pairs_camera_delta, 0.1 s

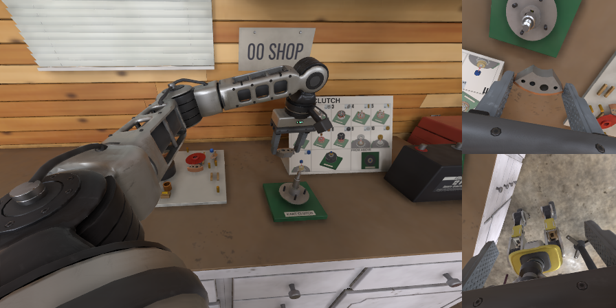R 285 2 19, 0 84 54, 64 42 -64, 110. L 162 -16 515, -3 74 68, -99 8 -12, 62. Base. Head 50 33. Camera 446, 0 -84 -54

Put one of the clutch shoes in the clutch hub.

L: position x=+30 y=+22 z=+2 rotation rx=+0.5 ry=+2.9 rz=+1.9 grip=-10 | base forward=+0 left=+0 turn_left=+0.0
